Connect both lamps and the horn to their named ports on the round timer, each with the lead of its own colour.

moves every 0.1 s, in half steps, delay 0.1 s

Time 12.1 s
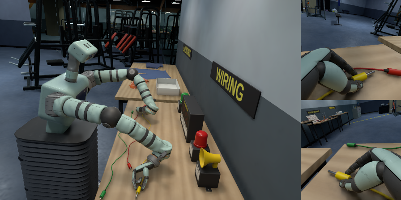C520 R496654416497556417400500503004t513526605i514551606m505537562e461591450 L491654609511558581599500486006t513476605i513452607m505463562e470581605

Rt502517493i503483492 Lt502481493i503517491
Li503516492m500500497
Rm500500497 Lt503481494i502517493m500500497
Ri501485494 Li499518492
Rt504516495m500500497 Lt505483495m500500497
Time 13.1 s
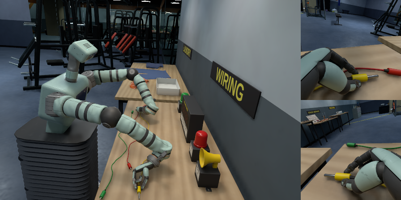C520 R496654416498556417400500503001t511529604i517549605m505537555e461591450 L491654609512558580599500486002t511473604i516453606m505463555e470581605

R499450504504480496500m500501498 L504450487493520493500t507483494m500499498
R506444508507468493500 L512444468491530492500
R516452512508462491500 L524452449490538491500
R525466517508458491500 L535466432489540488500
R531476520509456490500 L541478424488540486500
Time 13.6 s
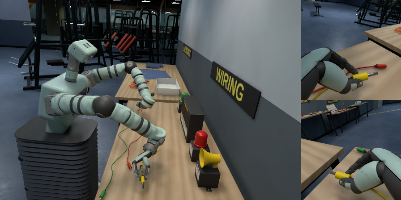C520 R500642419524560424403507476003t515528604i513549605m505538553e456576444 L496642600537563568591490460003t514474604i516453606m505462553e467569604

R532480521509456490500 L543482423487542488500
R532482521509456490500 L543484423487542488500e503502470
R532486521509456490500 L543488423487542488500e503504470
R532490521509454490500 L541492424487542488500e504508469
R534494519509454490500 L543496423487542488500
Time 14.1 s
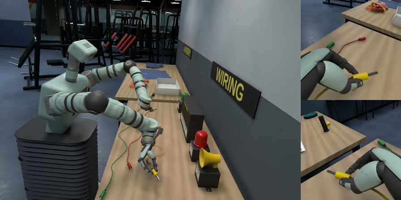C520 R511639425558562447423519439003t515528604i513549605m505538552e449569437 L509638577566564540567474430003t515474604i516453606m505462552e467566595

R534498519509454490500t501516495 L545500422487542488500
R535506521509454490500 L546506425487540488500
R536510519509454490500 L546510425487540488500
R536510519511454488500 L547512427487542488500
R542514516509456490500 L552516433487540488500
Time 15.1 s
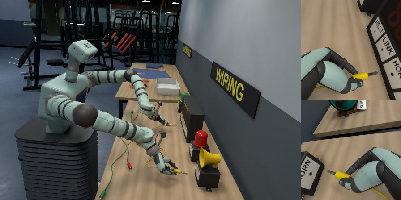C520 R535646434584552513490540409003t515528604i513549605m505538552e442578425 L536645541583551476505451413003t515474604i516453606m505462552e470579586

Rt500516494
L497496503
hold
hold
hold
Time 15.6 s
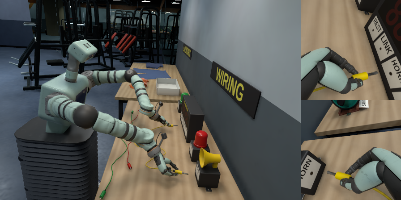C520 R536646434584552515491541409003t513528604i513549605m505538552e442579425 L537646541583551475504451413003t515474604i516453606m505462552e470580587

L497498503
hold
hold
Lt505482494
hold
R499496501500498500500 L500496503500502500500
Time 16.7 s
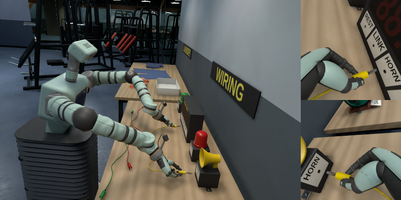C520 R541647433584548525505540409003t513528604i513549605m505538552e442581424 L543647541578553467497450413003t518474604i516453606m505462552e471582588

R517496499500490494500 L516496503499504501500
R511496502500496497500 L509496502
R509496502 L507496504
R509494502 L506498503
R507496501 L507496501
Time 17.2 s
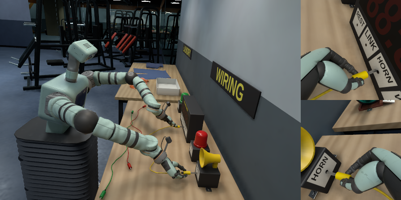C520 R546647433584545531512540409003t513528604i513549605m505538552e442584424 L547647541576554464495450414004t517474604i516453606m505462552e471584589

R509496502 L509496502
R510498501 L511498502
R506498503
hold
hold
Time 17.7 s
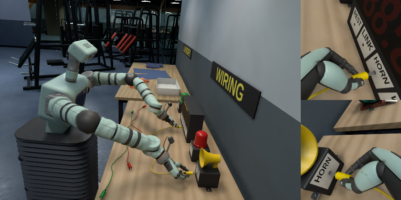C520 R548647433583545531512540409003t513528604i513549605m505538552e444585426 L550647540576554464495450414004t517474604i516453606m505462552e471586587

R496494502 Lt501482494i501518492
hold
hold
Lt501482494i503517493
R499496504t503516494
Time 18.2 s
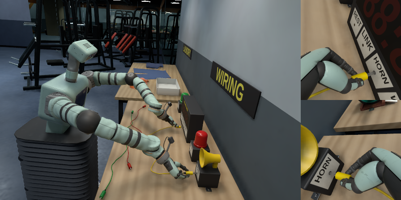C520 R548647433584545531512540409003t513528604i513549605m505538552e444585426 L549647540576554464495450414003t516474604i513454606m505462552e471585588

hold
hold
hold
R506494503 L504498501t500483494i503518492
R511494502 L511498502
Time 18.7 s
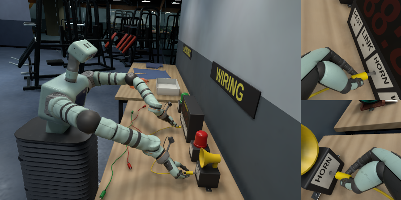C520 R548647433584545531512540409003t513528604i513549605m505538552e444585426 L550647540576554464495450414003t516474604i514453606m505462552e471585588

R516496503 L514496502
R517498505 L517496502
R517496505 L518498500
R520496505 L517498499
R524496506 L521498500
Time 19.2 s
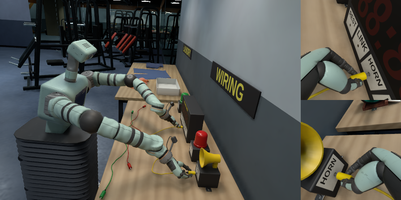C520 R552646433584545531512540409003t512528604i513549605m505538552e447586429 L553646540576554464495450414003t514473604i514452606m505462552e471588585

R526498507 L525500499
R526500507 L525500499
R523498507 L523500502
R516496506 L516498501
hold
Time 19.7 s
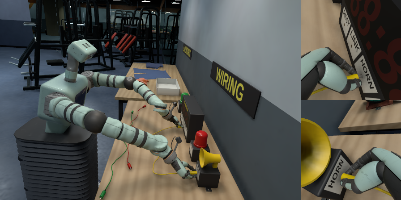C520 R556646433584546531511540409003t513528604i513549605m505538552e450588432 L557647540576554464495450414003t513472604i514452606m505462552e470591581

R497498506 L499498501
R488498505 L489498503
R489498503 L489498503
R490496505
hold
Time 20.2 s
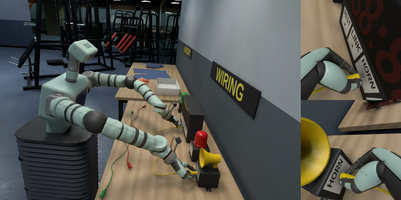C520 R556647433584545531512540409003t515528604i514549605m505538552e449587431 L557647540576554464495450414003t515473604i514452606m505462552e471589583

hold
R492496503t500512496i502488496 Lt501488496i502515494
R489496503t500504499i501496499 L492496503t500496499i500505498
Rt500499500i500501500 L490494502t500501500i500499500
R489494503 L490494502t500501500
R490494502t499498500i499501500 L490496502t499501500i500498500
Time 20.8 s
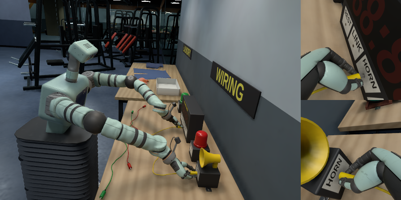C520 R555647433584545531512540409004t516527604i514551605m505538552e449587430 L556647540576554464495450414005t515474604i514451606m505462552e471589584

R492494500t500497500i500501500 L490496502t500502500i500498500
R490496502t499494500i500505500m500500501 L487496502t499505500i499493499m500500501
R486496504t499494500i500507500m500500502 L482496502t499508500i499490499m500500502
R483496504t498495500m500498506 L480498501t499505500i499492499m500501506
R485496502m500499507 L480498501t499501500m500500505
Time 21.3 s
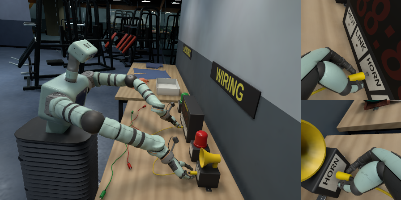C520 R553647433584545531512540409012t515522604i513556605m505538553e447586429 L553647540576554464495450414013t514479604i513445605m505462553e471587585

R485496502t498499500m500499506 L479498503t499499500i500499500m500500505
R485496502m500500504 L482496502m500500505
R490496502m500500503 L487496502
hold
hold
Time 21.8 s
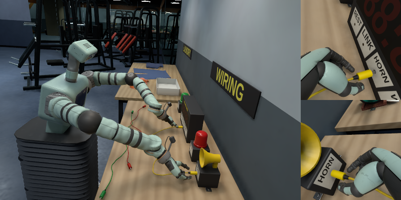C520 R549646433584545531512540409015t513519604i513559605m505536561e445586427 L549647540576554464495450414016t513480604i513440605m505463561e471585587

hold
R496496502t500505500i500495500 L496494502t500495500i500504500
R494496500499500499500 L496492502500500497500
Ri500495500 L496494502t500495500i500504500
Rt500504500i500494500 L496496502500500500500t500496500i500504500
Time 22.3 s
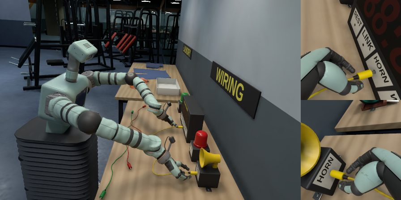C520 R549647433584545531512540409010t513523604i513555606m505536562e445586427 L549646540577553464494450414011t513477605i513443605m505463562e471585587

Ri500495500 Lt500496500i500504500
Rt500503500i500494500 Lt500496500i500505500
Rt500504500i501494500 Lt499496500i500505500
Lt499496500i500505500
Rt500504500i500499499 Lt499496500i500505500
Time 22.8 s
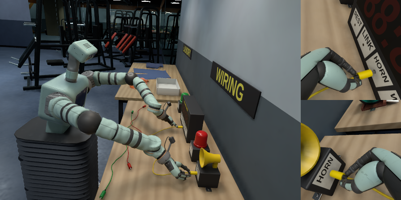C520 R549647433584545531512540409002t513528604i513549606m505536562e445586427 L549646540577553464494450414002t513471605i513449605m505463562e471585587

Rt500501500i500499499 Lt500495500i501505500
Rt500504498i501492497m500500499 Lt500495500
R499496501t500505498i501489497m500500498 Lt501496498i501505498
R501496501t500506498m500500497 L503498503t501492496i501510496m500500498
R504496504t500507498i501491497m500500497 L509498502t502484494i503517494m500500497
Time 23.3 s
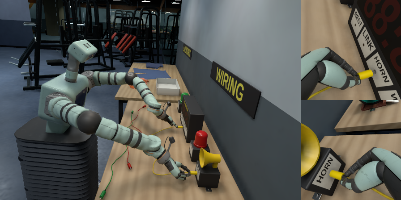C520 R549647433584545531512540409000t513529604i514545605m505536561e445586427 L549646540577553464494450414000t513468605i514452606m505463562e471585588

R507494504t501508498i502491497m500500497 L513498501
R512494505t501509497i502490496m500500497 L518496500i502516494m500500497
R515496508t501510497i502488496 L523498499
R517496508t501511496i502488495m500500497 L523500499m500500497
R520496507t501512496i502487495 L522502496t502490497i501510496
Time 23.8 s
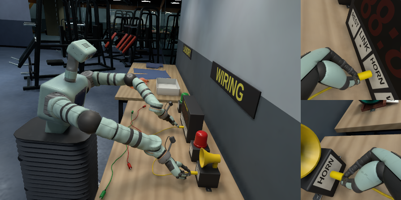C520 R550646432584545530511540409000t512530604i514544605m506536557e446586428 L551646540577553464495450414000t511467604i513454606m506463558e471586586

R525496509 L527502497t502493498i501509497m500500497
R526496510m500501498 L525504496t502493498m500500499
hold
R520498507 L520506499i502510497m500500501
R510498507 L510508501
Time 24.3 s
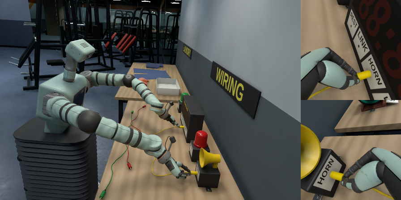C520 R550646432584546530511540409000t512530604i514544605m506537554e447587429 L552645540577554465495450413000t511466604i513452606m506463555e471588584

R505498507e499494499 L504508501m500500501
R506498505e500494503
hold
hold
R507498507
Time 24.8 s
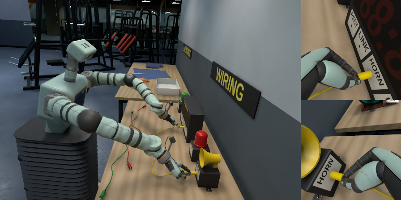C520 R550646432584545530512540409000t512529604i514544605m506537554e446586428 L552646540577553464495450414000t512468605i514454606m506463556e471587585

Rt502510497i502490496 L506502500t501494498i501505498m500500501
R505498507t501499500i500504500m500499502 Lt500505500i499494500m500501503
Rt501486501i499519501m500499506 L504502498t500518500i499482500m500500505
R503496505t500481500i498525500m500499507 L503502500t500521500i499478500m500500505
R500496503t500482500i499527500 L499500501t500518499i499478499m500500502
R496496502t500490499m500501503 Li500490499m500500501
